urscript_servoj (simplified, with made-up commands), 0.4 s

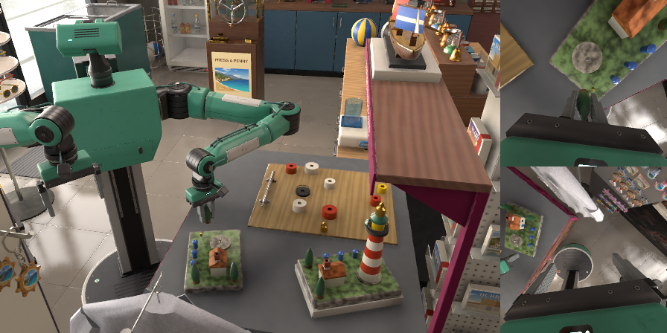R joints 118 35 -97 97 -66 96 -130, 565 -150 341, 0 1 -100, 19 -98 -1, 110. L joints 84 52 -91 126 84 -88 85, 459 206 94, 0 1 -100, 20 -98 -1, 25. Torso joints 606. Base. Camera 1501 -85 954, -78 33 -53, 41 91 -2
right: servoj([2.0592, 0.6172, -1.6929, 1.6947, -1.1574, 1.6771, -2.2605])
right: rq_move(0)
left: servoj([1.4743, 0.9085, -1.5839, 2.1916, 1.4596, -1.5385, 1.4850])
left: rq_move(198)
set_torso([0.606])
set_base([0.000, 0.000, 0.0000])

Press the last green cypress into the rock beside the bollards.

right: servoj([2.0556, 0.6193, -1.6947, 1.7004, -1.1608, 1.6717, -2.2584])
left: servoj([1.4392, 0.8288, -1.6173, 2.1692, 1.4060, -1.5048, 1.5480])
left: rq_move(252)
set_torso([0.609])
set_base([0.000, 0.000, -0.0003])
